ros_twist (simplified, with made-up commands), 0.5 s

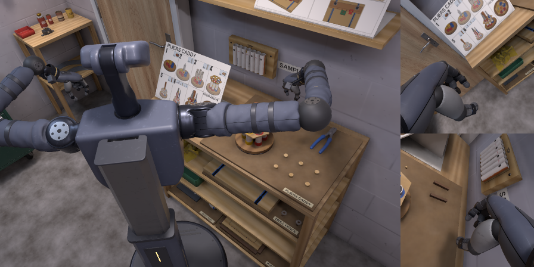R 347 -608 182, 7 -14 -99, 91 41 1, 22, tips 15 21 125, 15 72 125, 6 44 74, -10 40 66, -21 39 60. L 427 297 253, 0 0 -100, -60 80 0, 20, tips 15 -22 125, 15 -72 125, 6 -44 74, -10 -40 66, -21 -39 59. Base. Camera -648 -220 1004, 71 1 -70, -7 -99 -9

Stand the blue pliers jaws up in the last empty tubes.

right_twist: {linear: {x: -0.104, y: -0.183, z: -0.093}, angular: {x: -0.10, y: -0.05, z: 0.28}}
right_gripper: {position: 0.022}
right_thumb: {thumb_x: 0.000, thumb_y: 0.000, thumb_z: 0.000}
right_index: {index_x: 0.000, index_y: 0.000, index_z: 0.000}
right_middle: {middle_x: 0.000, middle_y: 0.000, middle_z: 0.000}
right_ring: {ring_x: 0.000, ring_y: 0.000, ring_z: 0.000}
right_little: {little_x: 0.000, little_y: 0.000, little_z: 0.000}
left_twist: {linear: {x: 0.000, y: 0.000, z: 0.000}, angular: {x: 0.00, y: 0.00, z: 0.00}}
left_gripper: {position: 0.020}
left_thumb: {thumb_x: 0.000, thumb_y: 0.000, thumb_z: 0.000}
left_index: {index_x: 0.000, index_y: 0.000, index_z: 0.000}
left_middle: {middle_x: 0.000, middle_y: 0.000, middle_z: 0.000}
left_ring: {ring_x: 0.000, ring_y: 0.000, ring_z: 0.000}
left_little: {little_x: 0.000, little_y: 0.000, little_z: 0.000}
cmd_vel: {linear: {x: 0.000, y: 0.000}, angular: {z: 0.000}}
